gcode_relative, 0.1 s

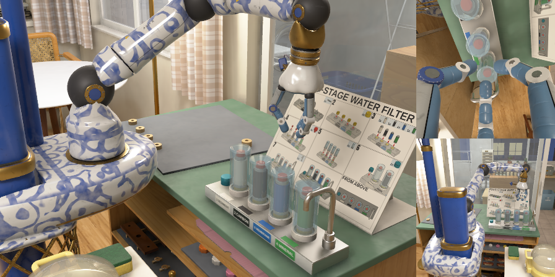R 368 -392 268, 0 8 -100, 70 -71 -6, 26, tips 0 -21 147, 18 10 146, -18 11 146. Base. Camera -338 -1121 659, 51 77 -38, 83 -55 -1

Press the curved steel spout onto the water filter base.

M2
